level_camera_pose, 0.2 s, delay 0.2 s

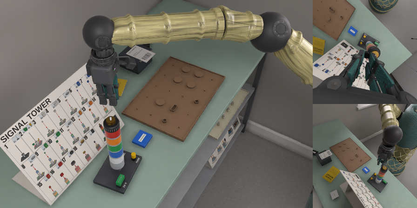R -144 769 733, 0 100 -1, -17 -1 -98, 15. Base. Camera 1122, 0 74 68, 100 0 0
R464692433500600499483499402015 B500500500

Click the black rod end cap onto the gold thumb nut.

R460691427499600499486499401008
